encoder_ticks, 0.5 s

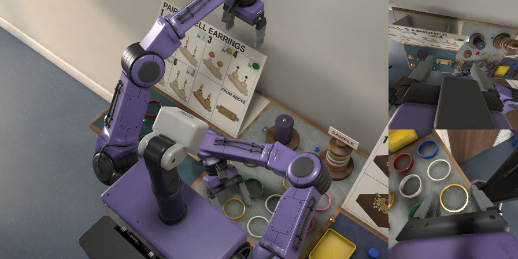R joints 105 -8 70 100 -6 -135 79, 259 -11 21, -21 -68 -70, -95 30 0, 80. L joints 149 7 26 47 30 -134 64, 551 204 375, 0 0 -100, 0 -100 0, 94. Torso joints 668. Base. Camera -253 -454 1445, 37 42 -83, 68 -73 -7
3244,1953,2846,3187,1982,517,2947,80,3740,2132,2347,2584,2386,523,2774,94,668,0,0,2048

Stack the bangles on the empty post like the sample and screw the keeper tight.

3242,1952,2845,3186,1980,518,2946,62,3739,2132,2347,2584,2386,523,2774,94,668,0,0,2048
